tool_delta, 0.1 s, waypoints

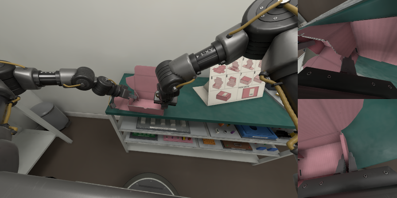R 89 441 387, 7 90 42, 98 0 -18, 8. L -90 441 448, 64 69 33, -70 35 62, 0. Base. Head 6 46. Camera 484, 0 71 70, 100 0 0

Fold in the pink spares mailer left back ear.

R499500502500500501492 L490493513490491499501 B500500500 E502499
